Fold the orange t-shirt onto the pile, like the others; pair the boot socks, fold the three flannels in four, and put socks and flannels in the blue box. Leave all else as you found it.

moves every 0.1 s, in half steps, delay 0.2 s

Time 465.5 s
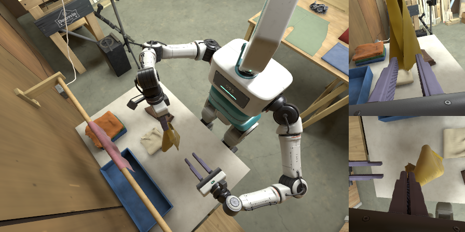C565 R486680321514595473456531584002e470653404 L511714298442526577580501560034e622711265

R500504500500480500500 L492488509499504498500
R501502502500482500500 L493490508497504500500
R501502502500484500500 L494492509496504498500
R500502500500486500500 L495492506
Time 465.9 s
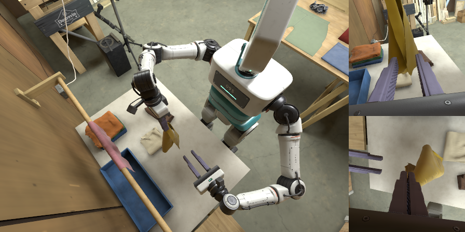C565 R486681320518595475443531576002e471654402 L510711300445528579582500557032e618709263

R500502500500488500500 L495490506499502498500
R500502500500490500500 L496492505
R500500500500494500500 L498494504500502500500
R500500500500494500500 L497496502
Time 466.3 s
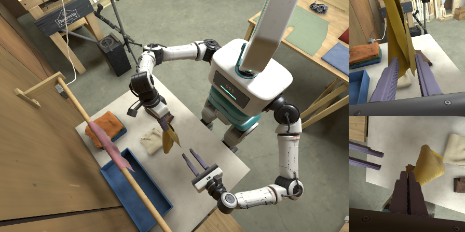C565 R486681321521595477435531570002e471655401 L509709301447531579583500555031e615708263

hold
R500500500500498500500 L500498500499502498500
R500500500 L501500502
L500500503500500500500
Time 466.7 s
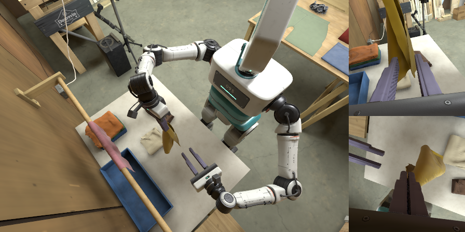C565 R486681321522595478432531567002e471655400 L508708302448531580584500555031e614707263

hold
hold
hold
hold
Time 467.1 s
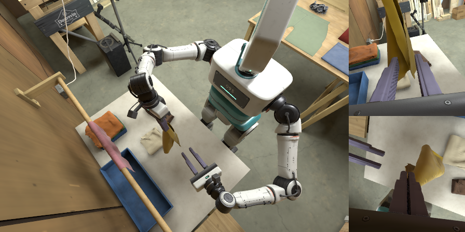C565 R486681321522595479432531566002e471655400 L508708302449531580584500554031e614707263

hold
L498498501
L498494504
L497490512
L494486519
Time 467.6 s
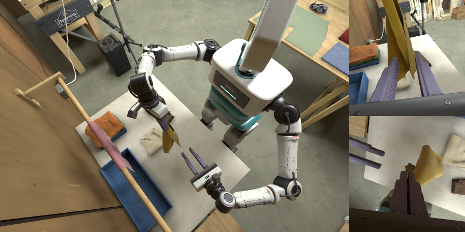C565 R486681321522595479432531566002e471655400 L508708302448531580584500554031e614707263

L491484522
L490484523
L491486524
L491488524
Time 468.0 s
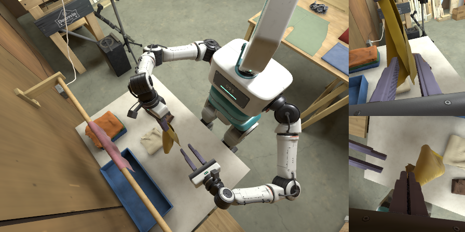C565 R486681321522595479432531566002e471655400 L507705306449531580584500554031e612707263

L489490526
L488492524
L490494523
L490496523
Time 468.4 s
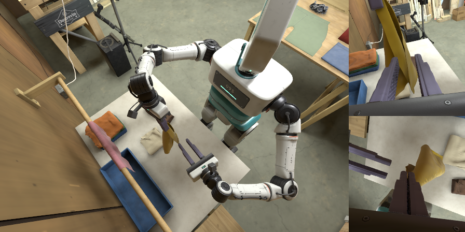C565 R486681321522595479432531566002e471655400 L504702311449531580584500554031e610707263

L488498524
L485498524e487496500
L485502524
L485504524
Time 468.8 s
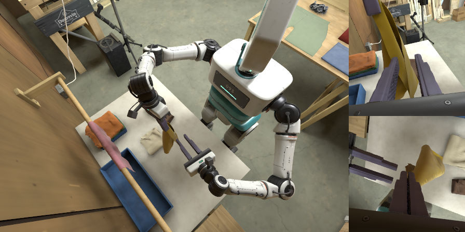C565 R486681321522595479432531566002e471655400 L502701316449531580584500554031e607707263

L485508524
L485512524
L487514520
L490516517
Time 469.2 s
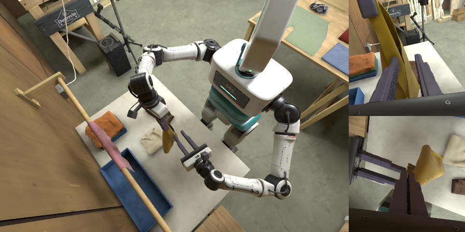C565 R486681321522595479432531566002e471655400 L498703322449531580584500554031e604707264

L492522513
L493526510
L495528506
L498528504
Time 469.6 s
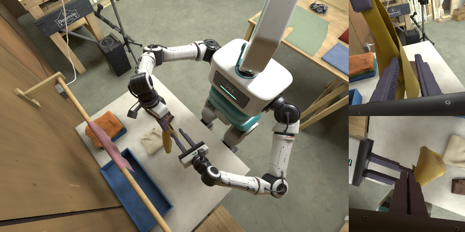C565 R486681321522595479432531566002e471655400 L496706326449531580584500554031e602709265

L502526499
L505528496
L505528494
L505528494
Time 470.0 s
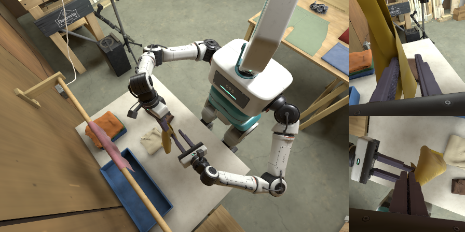C565 R486681321522595479432531566002e471655400 L496712327449531580584500554031e602712266

L507526492
L507526492e512504499
L506526491
L504528492
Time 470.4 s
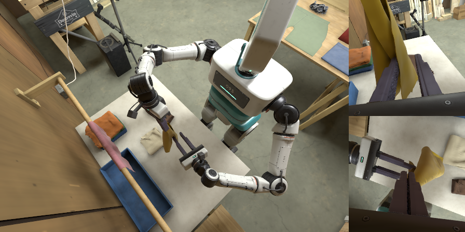C565 R486681321522595478432531566002e471655400 L497719325449531580584500554031e605715267

L505528494
L508528494
L507524492
L505522494
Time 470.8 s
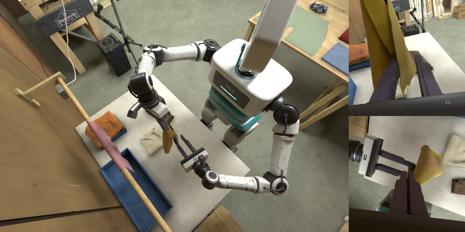C565 R486681321522595479432531566002e471655400 L498724324449531580584500554031e607717268

L504518495
L504514495
L503510498
L502506499
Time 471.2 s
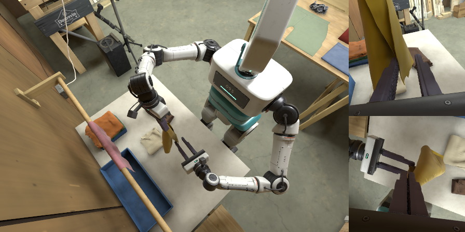C565 R486681321522595478432531566002e471655400 L499729322449531580584500554031e608718269

hold
hold
hold
hold
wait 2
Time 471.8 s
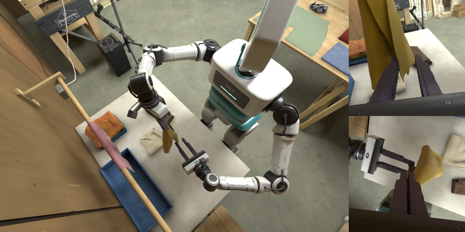C565 R486681321522595479432531566002e471655400 L500730322449531580584500554031e609719269

hold
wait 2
L501500502500500500497
hold
L503502500
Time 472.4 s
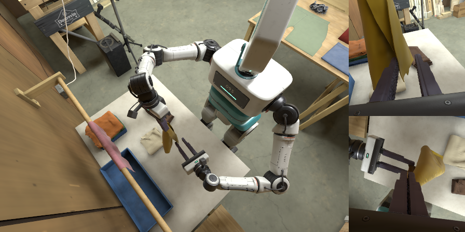C565 R486681321522595479432531566002e471655400 L500730322449531580584500554031e609719269

L507506500500500500493
L511510502500500500489
L511510502
L511510502500500500496
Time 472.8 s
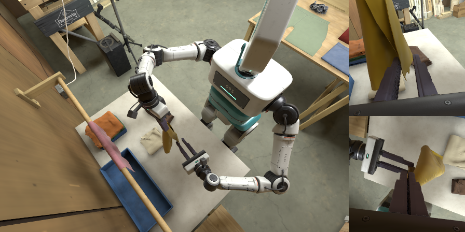C565 R486681321522595479432531566002e471655400 L500731322449531580584500554024e610719269

L511510502
L510510500
L508508501
hold
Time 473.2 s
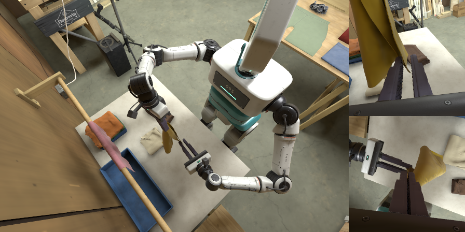C565 R486681321522595479432531566002e471655400 L503733322448531580584500554016e613720269

L503502500
hold
hold
hold
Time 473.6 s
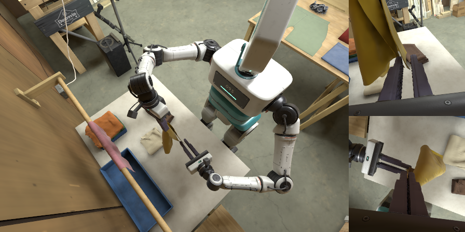C565 R486681321522595479432531566002e471655400 L504734322448531580584500554016e614720269

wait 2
L497498502500500500493
L496494505500500500484
hold
L498498501
hold
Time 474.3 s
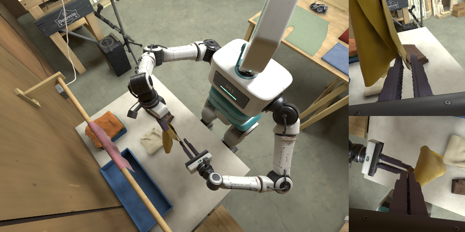C565 R486681321522595479432531566002e471655400 L504734323449531580584500554016e613720269

hold
hold
hold
hold
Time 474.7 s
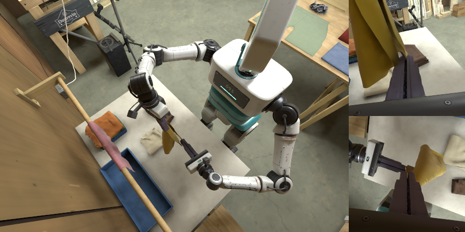C565 R486681321522595479432531566002e471655400 L504734323449531580584500554002e613720269

hold
hold
hold
hold
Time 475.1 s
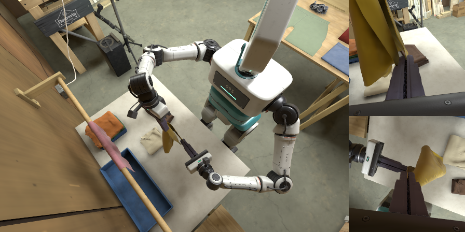C565 R486681321522595479432531566002e471655400 L504734323449531580584500554002e613720269

R500500500500502500500 L500498497
R500500500500506500500 L504494495499498498500
R498500501500514500500 L504488489495498496500
R498500501501518502500e498492511 L506482485494496495500
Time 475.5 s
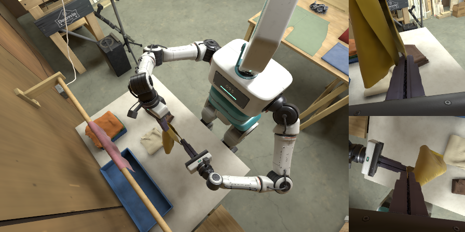C565 R486681321522595478433531567002e471655400 L504733323448531580584500554002e613720269

R497502500501524502500 L508478481492496493500
R497502500500528500500 L509476478491496494500e508466481
R496504501502528499500 L508476477491496494500
R496504501502528499500 L508476477492496493500
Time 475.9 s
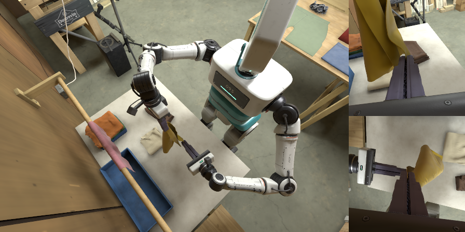C565 R485681321518595476444530577002e471654402 L505729319448538576582500557002e615716267

R497504500501528502500 L509476478492496493500
R497504500501528502500 L509476478491496494500
R496506501500528500500 L508478477491494494500
R496506501500528500500 L508480477492494493500
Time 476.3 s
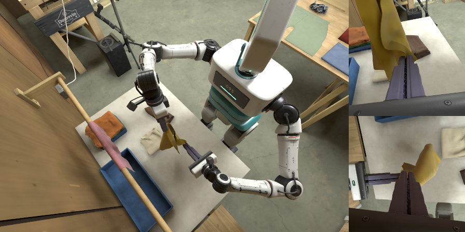C565 R485682321512596473462529588002e470654404 L507724314447545572580500559002e616709263

R497506500503528500500 L508480477492496493500
R499506498503528500500e502488503 L508480477491496494500
R497508500501526502500 L509482476491496494500
R496508501500528500500 L508482477491496494500
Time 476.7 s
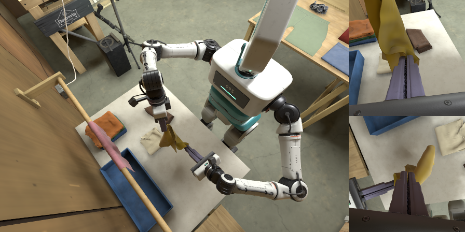C565 R484684321506596472482528594002e470653406 L509719309447552567578500562002e617704261

R497508500500528500500 L506484475491494494500
R496506498500528500500 L506484475491494492500
R497506500502526499500 L508486477488496491500
R497508500503524500500 L508486477486496491500
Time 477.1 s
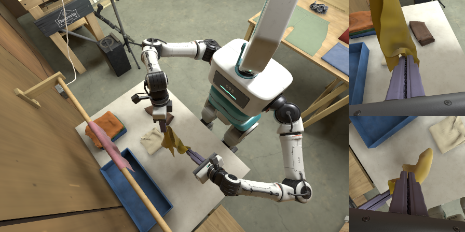C565 R483686320499596472502528596002e470652407 L511715304447559561576501565002e618699260

R497510500501522502500 L506486475483496490500
R499510498500520500500 L506488475479498488500
R496510498502520499500 L506488475476498488500
R496512498502520499500 L505488476476496488500
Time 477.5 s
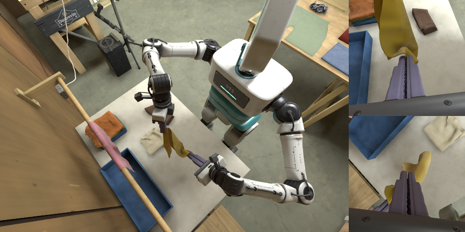C565 R482687320494596473519527594002e470651406 L512712298450569552574503567002e616694258

R499514498500520500500 L506488475477496490500
R499516498500520500500e502498499 L506488475477498490500
R497516500502520499500e503494498 L506488475478498487500
R497514500502520499500 L506488475478496487500
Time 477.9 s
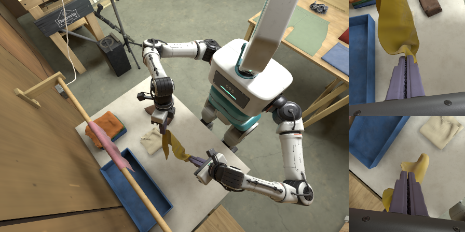C565 R482690320491596475533527590002e471651405 L514710293456581537573509568002e611688257

R496516498500520500500 L506490475477498490500
R496518498500520500500 L505490474477498490500
R497518500502522499500 L505490474476496488500
R497520500502520499500 L505492474476496488500
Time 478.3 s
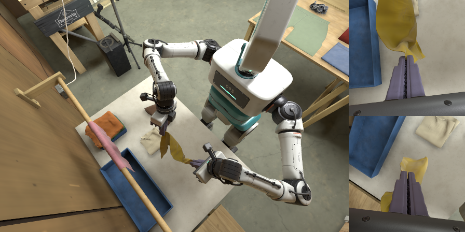C565 R481694320487597477547526584002e471651404 L515707287463590522573514567002e606682257

R496520498500520500500 L505492476478498487500
R498520497500520500500 L505492476479498488500
R499520498500518500500 L504494475477498490500e484470505
R499518498502518499500 L505494476480498490500e486466505
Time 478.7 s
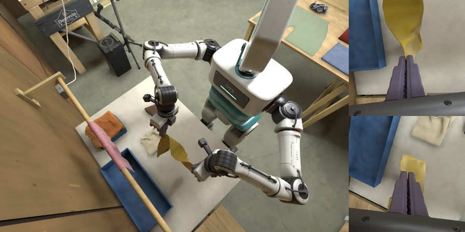C565 R480698319484597480560525576002e471652403 L516705282472596505573518566002e600676258

R497516500502516499500 L503494480483498490500e491470504
R497514500500514500500 L502496483485498494500e494472505
R499512498500510500500 L502498486486498495500e494476505
R499508498500508500500 L503498490489498496500e500480503
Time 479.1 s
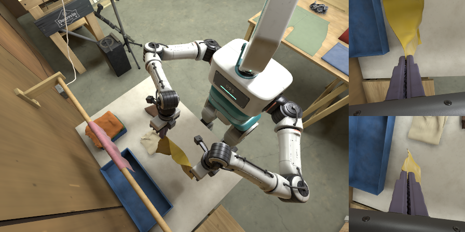C565 R480702319483597483569524568002e472653401 L517704277479597491574522564002e596669259

R499506498500506500500 L502500493e500482503
R500504500 L501500494499500498500e501488502
L500500497499500498500e503492500
hold
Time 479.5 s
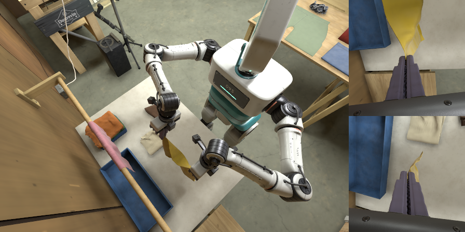C565 R480704319482597484573524564002e472653400 L518704275481597485573524564002e596665260

hold
R500500500
hold
hold
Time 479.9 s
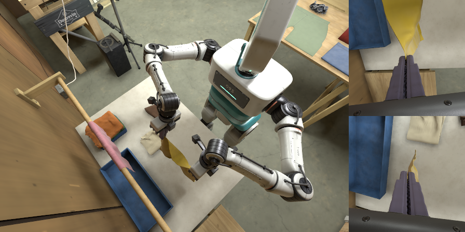C565 R480704319482597484573524564002e472653400 L518704275482597484574524563002e596664260

hold
hold
hold
hold
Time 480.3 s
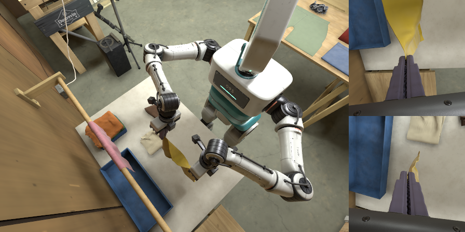C565 R480704319482597484573524564002e472653400 L518704275482597484574524563002e596664260

hold
hold
hold
hold
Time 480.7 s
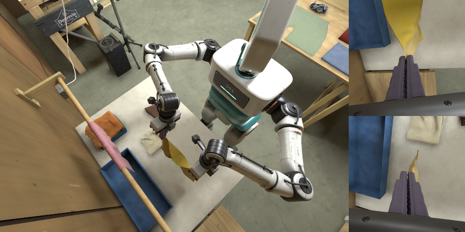C565 R480704319482597484573524564002e472653400 L518704275482597484574524563002e596664260

hold
hold
hold
hold
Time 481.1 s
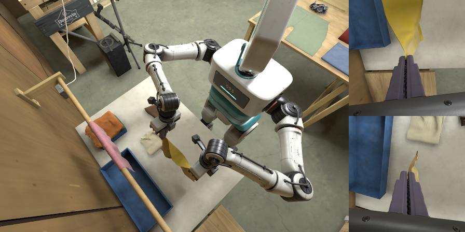C565 R480704319482597484573524564002e472653400 L518704275482597484574524563002e596664260

R497504500 L499502496
R493508498 L497508492498500501500
R488516494498502501500 L492516486498500504500
R482524493498502504500 L491522482498500504500
R480530493498500504500 L493528480498500504500
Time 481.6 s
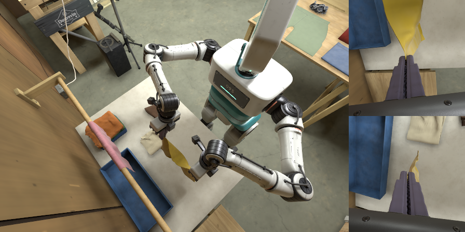C565 R479705319482597484573524564002e471654400 L517705274482597484574524563002e596664260

R482534493495500504500 L491532482496500505500
R486536495495500504500 L495536486494500505500
R492536499496500505500 L497538490495500504500
R497538500496500505500e494510509 L499538496496500505500
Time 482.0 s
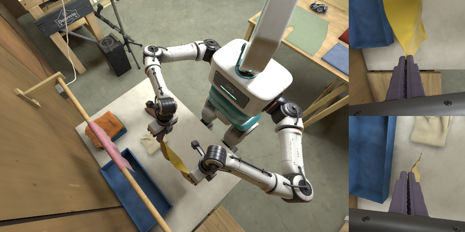C565 R475711317479596482573528563002e470657401 L515711270479596482573528563002e598668259

R501540502495500506500 L503538500495500506500
R508542507495500506500 L508542507493500508500
R513544510494500505500 L513544510495500506500
R515544514494500505500 L516544511495500506500
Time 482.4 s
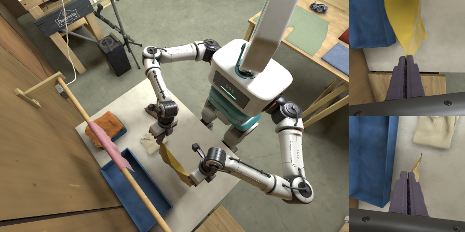C565 R474719317475595479571533562002e469660403 L515719269475594478572533562002e601672258

R518544514495500506500 L516544515495500506500
R519540516496500505500 L519540518496500505500
R520536517496500505500 L520538517498500504500
R523536520 L523536518498500504500
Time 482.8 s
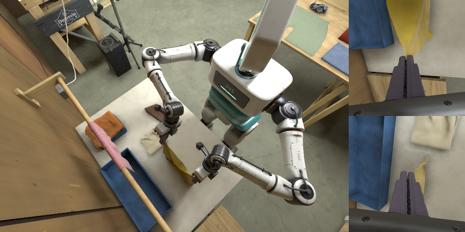C565 R477729320471592475570539560002e467665405 L518729271471592474570539560002e606677257

R524534522 L524534522e519510498
R526532525498502501500 L528532524e514504499
R529530526e498508504 L529530526498500501500
R529530526498500501500 L529528526
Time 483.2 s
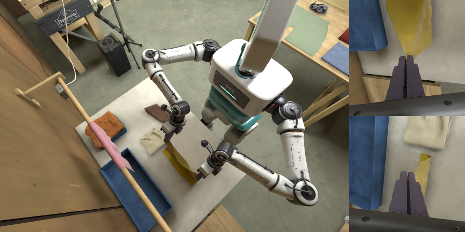C565 R482737324468591473569541560002e466669407 L523737276468591473569542559002e610680257

R530528523 L531528525
R531530525502500499500 L531530525
R532528526505500496500 L529530526502500496500
R531528529505500494500 L532530526505500494500
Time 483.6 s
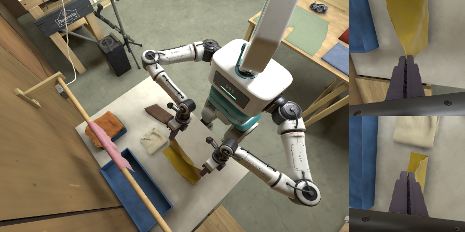C565 R489743329467590472569543558002e466671407 L530743281467590472568543559002e613682257

R531528529505500494500 L533528528507500492500
R533528528507500492500 L534528529507500492500
R532526526507500492500 L530526527505500494500
R527526522507500492500 L524526522505500494500
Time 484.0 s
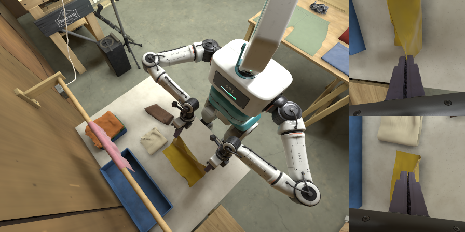C565 R496750335471592475570539560002e466675407 L537750287471592475570539560002e615685257

R518524517507500492500 L518524517508500491500
R508518507509500488500 L508518507510500487500
R499516498514500485500 L499516498512500486500
R491514492514500482500 L491514492514500485500
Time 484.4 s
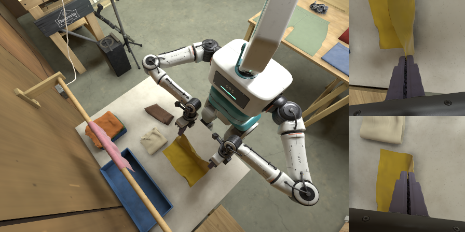C565 R501755340476595479572532562002e466678407 L542755292476595479572532562002e616688257

R489512488514500482500e500498497 L487514490514500482500
R485512486514500482500 L483512488517500482500
R482514486514500482500 L482514486515500484500
R481518484514500485500 L482516483514500485500
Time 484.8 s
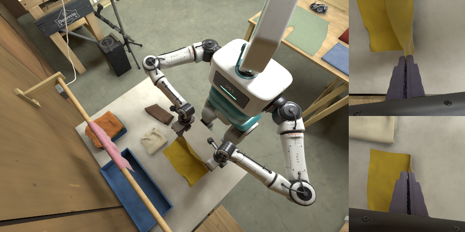C565 R500758339488599490575516564002e466679407 L541759291488599489575517564002e612688257

R480520483512500486500 L481520482512500486500
R477524480510500487500 L477522480510500487500
R474524479509500488500 L474524479509500488500
R474524479509500488500 L474524479509500488500
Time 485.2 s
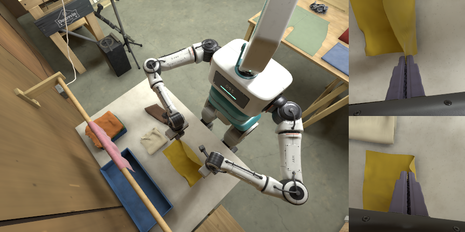C565 R496762335500600500576500565002e467682403 L537762287500600500576500565002e606689258

R477520480508500491500 L477522480508500491500
R485516486505500494500 L484514485505500494500
R491508492503500498500 L490508490502500496500
R495504496502500499500 L495504496
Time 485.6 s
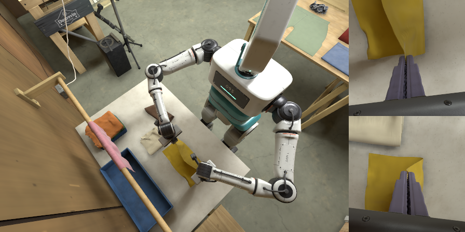C565 R491767331508599507576489564002e469686398 L532767283508599507575490565002e598691260

hold
hold
hold
hold
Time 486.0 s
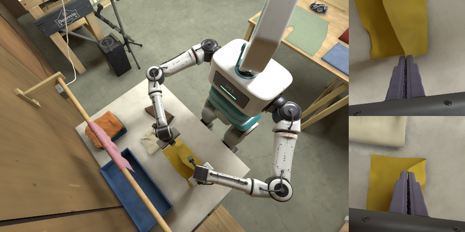C565 R489769330511599509575485564002e470687396 L530768282510599509575487565002e596692260

R496502498 L498504497502500499500
R490508497502500499500 L494508495503500498500
R486516495503500498500 L487514492505500496500
R482522493504500495500 L480520490504500495500
R478524491504500495500 L479524488504500495500
